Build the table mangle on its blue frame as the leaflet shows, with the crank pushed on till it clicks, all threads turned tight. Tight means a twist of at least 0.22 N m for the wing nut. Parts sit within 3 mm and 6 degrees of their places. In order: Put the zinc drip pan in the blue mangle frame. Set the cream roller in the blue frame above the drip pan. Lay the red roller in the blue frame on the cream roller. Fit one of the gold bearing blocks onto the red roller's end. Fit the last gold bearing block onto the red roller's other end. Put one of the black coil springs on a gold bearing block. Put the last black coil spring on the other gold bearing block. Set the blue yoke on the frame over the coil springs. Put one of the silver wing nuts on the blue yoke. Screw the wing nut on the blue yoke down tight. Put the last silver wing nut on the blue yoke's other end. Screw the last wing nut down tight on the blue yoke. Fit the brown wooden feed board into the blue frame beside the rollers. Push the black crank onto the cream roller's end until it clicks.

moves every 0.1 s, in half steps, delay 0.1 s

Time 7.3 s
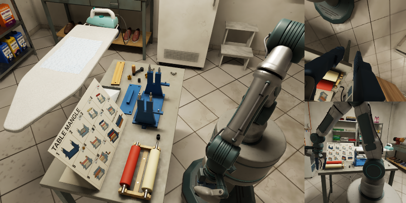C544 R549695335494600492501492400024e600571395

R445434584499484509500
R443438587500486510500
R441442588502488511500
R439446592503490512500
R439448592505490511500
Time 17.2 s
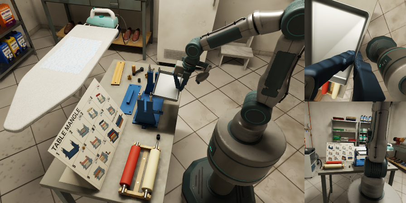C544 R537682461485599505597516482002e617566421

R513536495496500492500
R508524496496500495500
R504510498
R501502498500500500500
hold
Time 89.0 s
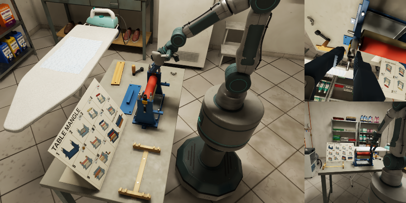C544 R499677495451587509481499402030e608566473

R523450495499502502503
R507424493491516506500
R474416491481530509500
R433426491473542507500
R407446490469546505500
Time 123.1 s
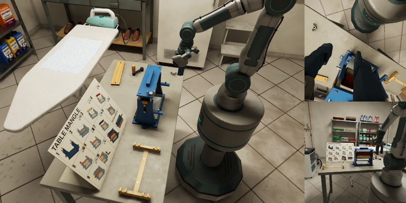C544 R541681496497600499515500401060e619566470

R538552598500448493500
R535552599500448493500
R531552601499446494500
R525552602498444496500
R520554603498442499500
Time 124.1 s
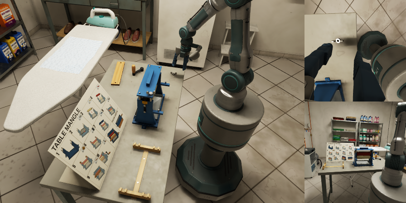C544 R551707543502600496589496454060e592571497

R471510531505466503500
R477502515505476503500
R484500508505484503500
R492500501503492502500
hold
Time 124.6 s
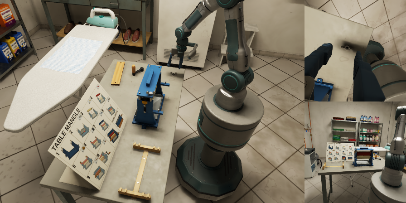C544 R545711551500600500598500481060e587574503

R501496498500500500500
R501496498
hold
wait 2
R502498497
R502498494
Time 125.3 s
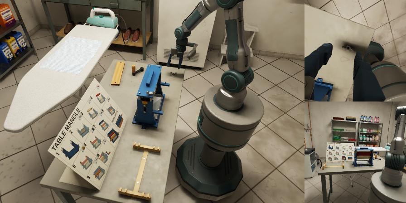C544 R544711551500600500598500482060e586574503

hold
hold
hold
R500520500
R500544500
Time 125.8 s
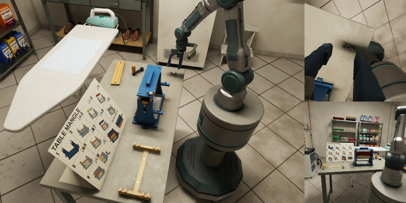C544 R544712551500600500598500482060e586575504

R497556500
R498550499
R500536497
R501524498
R500510500
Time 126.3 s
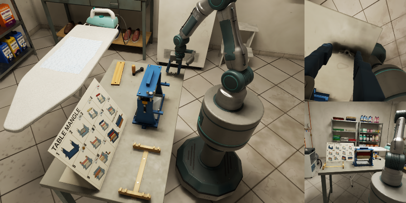C544 R544724551500600500598500482060e579580511

hold
hold
R501498498499498502489
hold
R501498498500500500500
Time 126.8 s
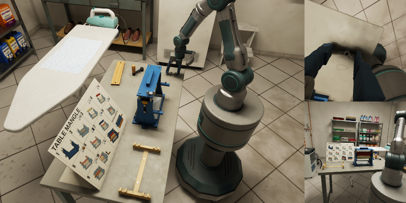C544 R544725551499600499599501483056e579580512

hold
hold
hold
R501496498502500501487
hold
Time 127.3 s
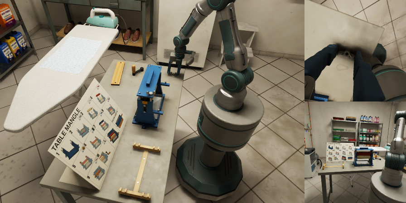C544 R544724551499600500598501482044e579580511

hold
R502498497
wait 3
R500474497500502500500
R496448492502504501500
R487420481503506502500
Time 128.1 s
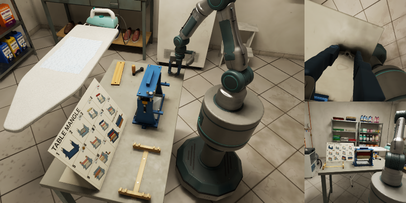C544 R543721551499600500598501482044e582578508

R476410465502506504500
R465406453502506504500
R460410446
R458416442500502503500
R454420440
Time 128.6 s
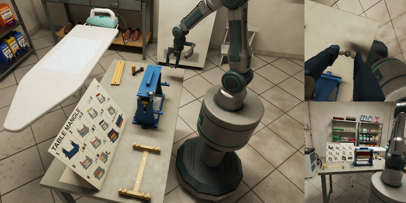C544 R537702542497600503597504478044e590571494

R452422436499498504500
R451424435
R450426432
R449430431497498500500
R447430430
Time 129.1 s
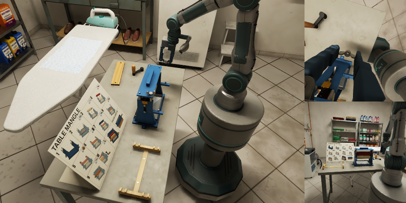C544 R523680525495600503597506478044e598567481

R446434432497498500500
R447436430497498500500
R449442431
R452450436497498500500
R458462445496498499500
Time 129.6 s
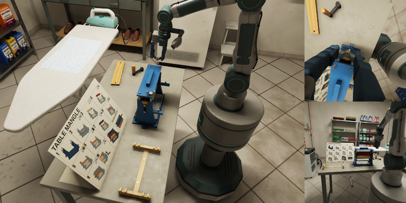C544 R511666509495600502598505480044e598567478

R465474453497498498500
R472484463498498496500
R483496473498500496500
R490502483498500496500
R497504490
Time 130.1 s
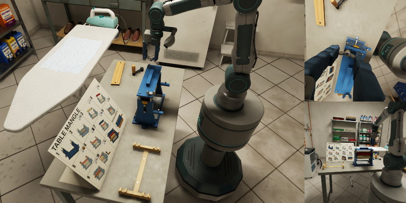C544 R502660498498600501598502481044e593568477

hold
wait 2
R502498501
hold
R500498503
hold
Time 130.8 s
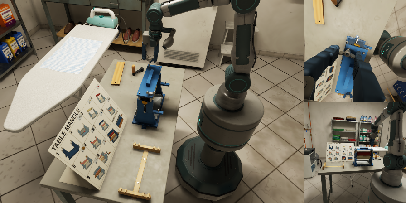C544 R502661497499600500598501481044e591568477

hold
hold
R502508501
R502520501501500498500
R502526501
R503522500
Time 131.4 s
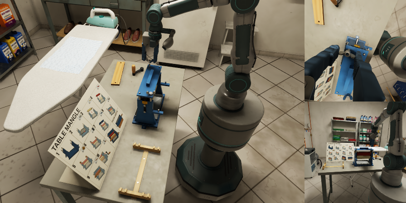C544 R501664497500600500598500481044e590569478

R503516500
R503510500
R501506498
hold
hold
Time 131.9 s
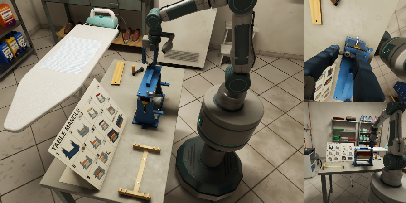C544 R501667497500600501598500481043e589569478

R501500496500526500500
R500500490500552500500
R498500486500574500500
R493500485498584499500
R490500486498590499500
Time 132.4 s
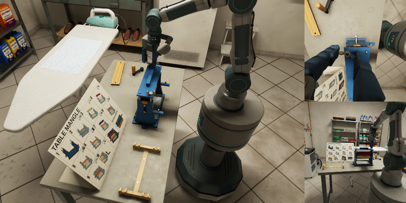C544 R500667495501600501580500440043e588569477

R489500487499588502500
R490500490499576502500
R490500493499560502518
R495500497500534500500
R498500499500514500500
